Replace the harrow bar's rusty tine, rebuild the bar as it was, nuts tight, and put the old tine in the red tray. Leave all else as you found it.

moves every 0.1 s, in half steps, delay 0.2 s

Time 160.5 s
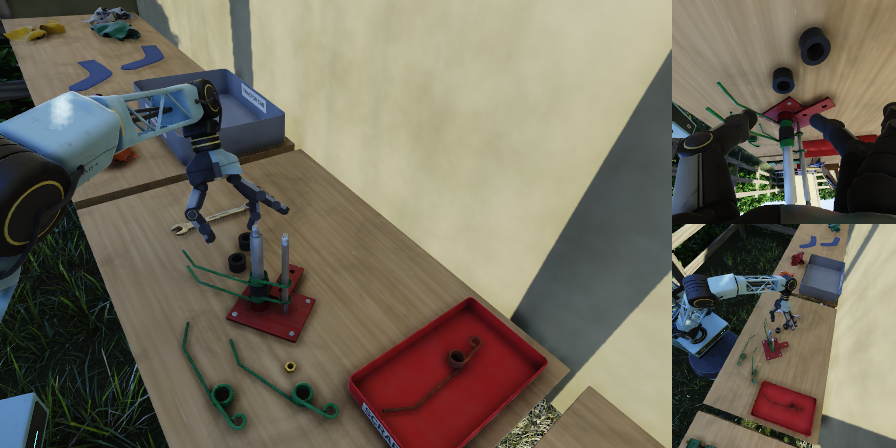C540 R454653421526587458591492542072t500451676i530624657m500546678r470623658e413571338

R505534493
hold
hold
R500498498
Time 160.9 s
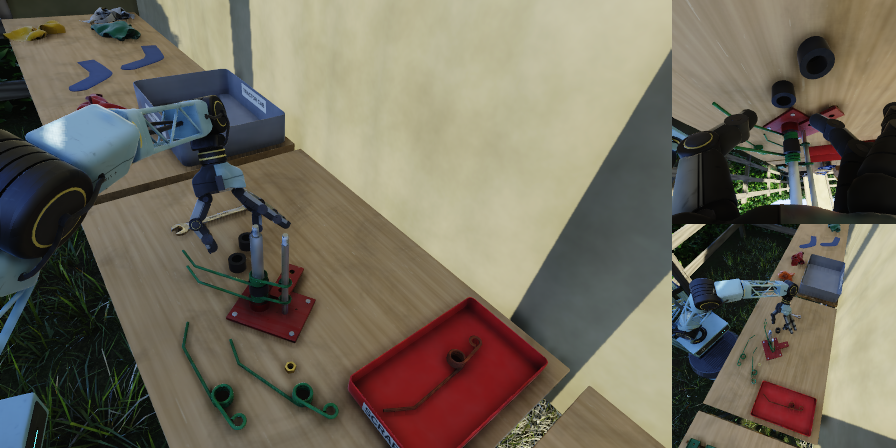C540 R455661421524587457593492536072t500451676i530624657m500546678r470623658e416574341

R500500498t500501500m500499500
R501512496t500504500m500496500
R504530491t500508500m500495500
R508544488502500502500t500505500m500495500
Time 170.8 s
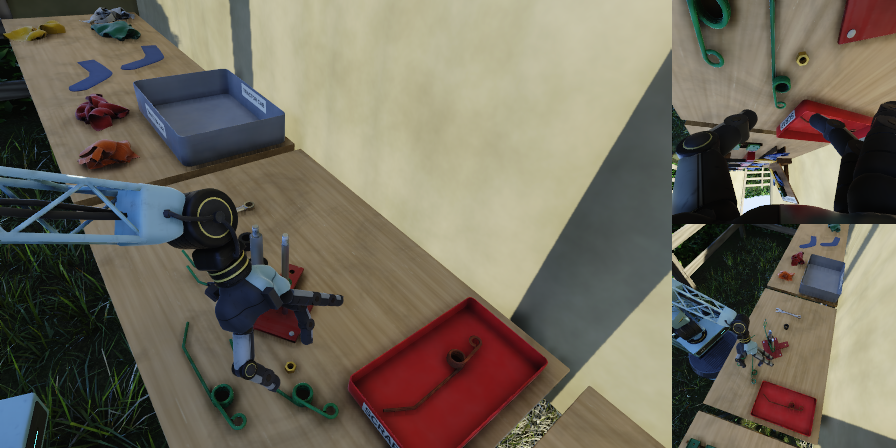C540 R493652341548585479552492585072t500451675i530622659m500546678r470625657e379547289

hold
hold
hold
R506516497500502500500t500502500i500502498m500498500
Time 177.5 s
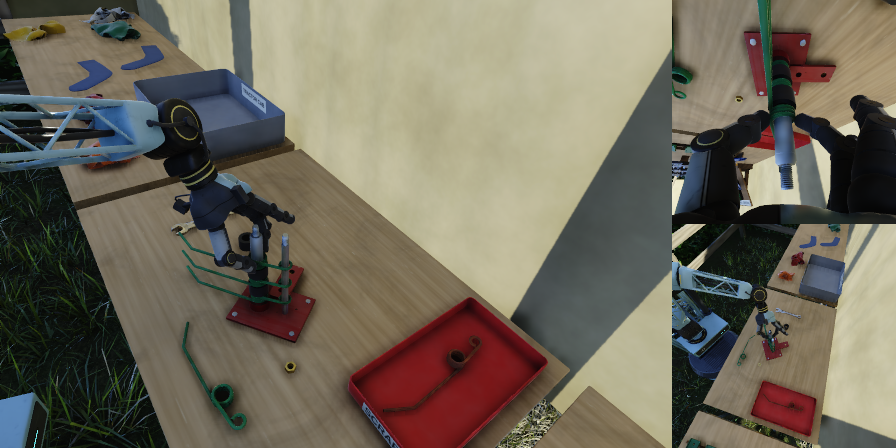C540 R473640389548588492532491594032t500470675i530595676m500525676r470603673e387549296

Rt500499500m500500499
Rt500499500m500500499
Rt500497500i500504498m500503500r500502499
R496498501t500492500i500512494m500509501r500508495
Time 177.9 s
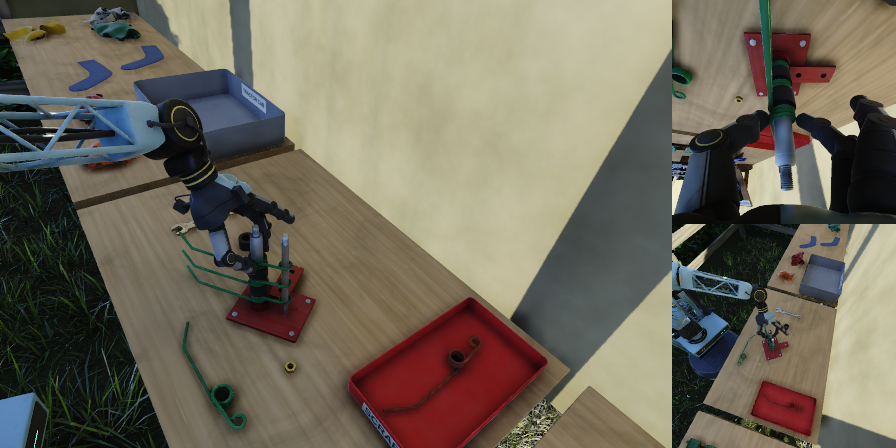C540 R473641389548588492532491594036t500468675i530595676m500527676r470604673e387549296

R478490504t500487500i500519489m500514501r500514490
R457480510t500486501i500518489m500515501r500510492
R449472519500504500500t500489501i500516489m500512501r500506495
R455472532498508500500t500494501i500512491r500505496
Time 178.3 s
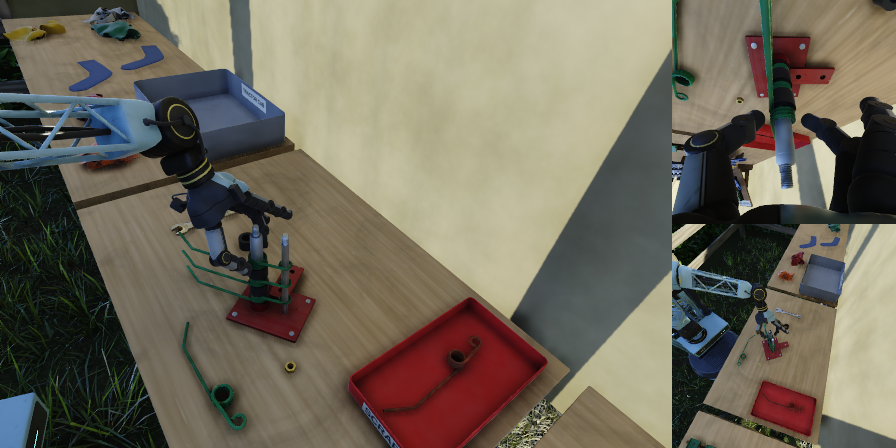C540 R470640390547588493532491594054t500460675i530608669m500537677r470612667e386549296

R468478557498514500500i500508493r500507494
R477488577498518500500i500505496r500507495
R482508593498522500500
R483524597500524500500r500505496
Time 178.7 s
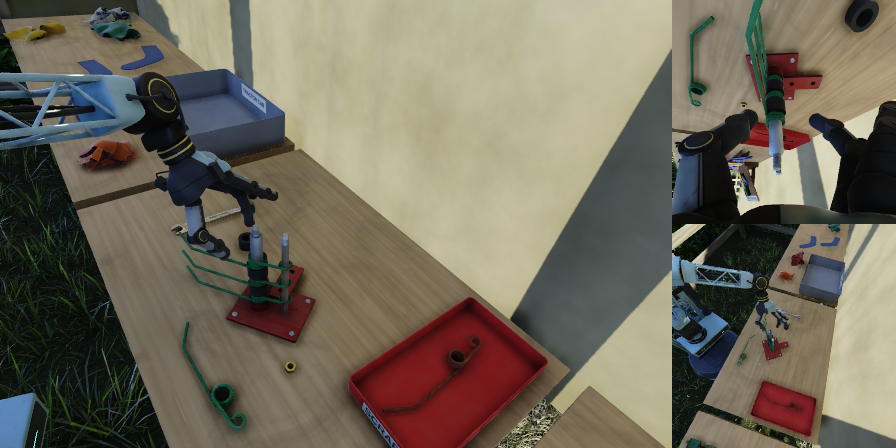C540 R462634399547587489538491592071t500452676i530622659m500546678r470614666e387549299

R481538599500524500500r500505496
R481548599500526500500r500505496
R482558601498524500500r500505496e557570616
R481562599498524500500r500505495e547576615
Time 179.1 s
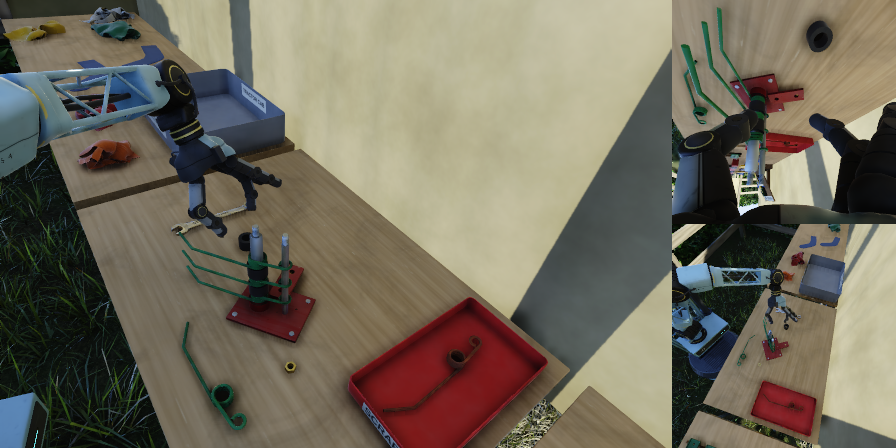C540 R458639418544588480554492584071t500452676i530625657m500546678r470618663e403558317

R487564584500520500500r500504496e540572598
R493568560500516498500r500504496e537562571
R501564530
R508554509502504500500
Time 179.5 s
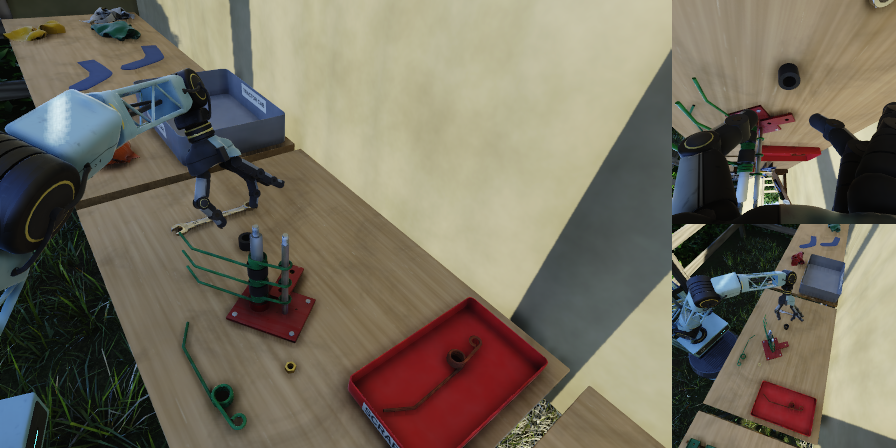C540 R454652437540587472567493574071t500452676i530625657m500546678r470620661e413572340

R508532497502500500500
hold
hold
hold
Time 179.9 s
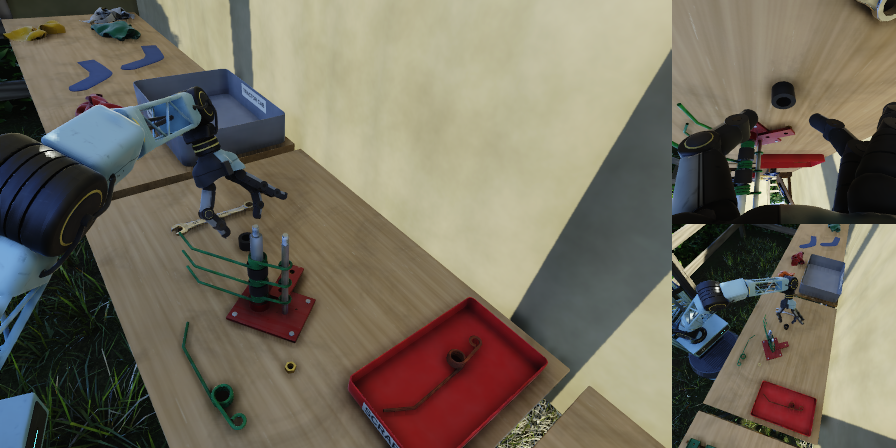C540 R456662439540587471569492572071t500452676i530625657m500546678r470621660e417578346

hold
hold
R504518497t500502500m500498500r500504496
R509538494t500505500m500495500
R513548492
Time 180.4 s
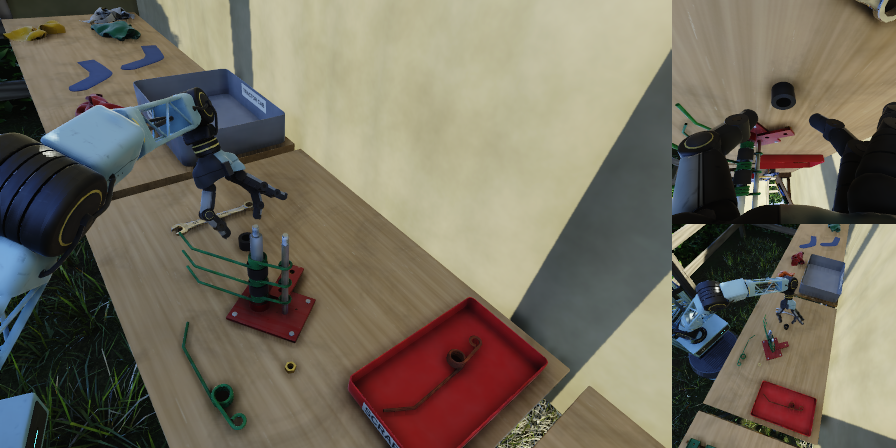C540 R456661439540587472569492572071t500452676i530625657m500546678r470621660e417578346

R511544492t500505500m500495500r500504496
R509538492t500505500m500495500
R509532494t500505500m500495500
R505518495t500506499i500498501m500491499r500504497
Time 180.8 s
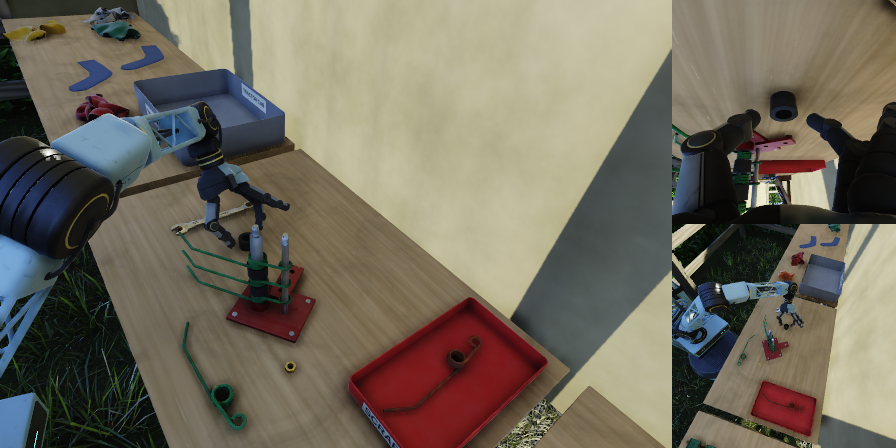C540 R458670438540587471569492572063t500456676i530625657m500541678r470620661e419580346

Rt500501500i500500499m500499500r500505495
Rt500504499i500500499m500495499r500504496
Rt500501500i500502499m500502500r500503497
Rt500502500m500499500
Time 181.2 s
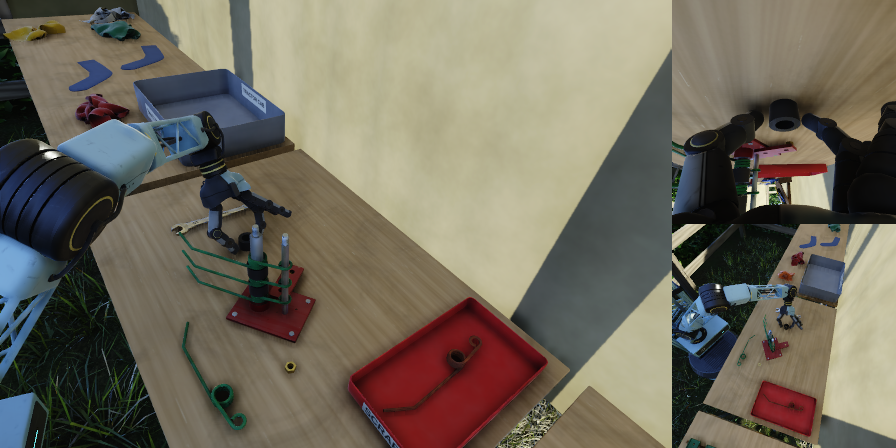C540 R459674437540587471569492572051t500460676i530623658m500534678r470622659e420580346

Rt500505500m500496500
Rt500508500m500494500
Rt500511500m500496500
Rt500505500m500496500
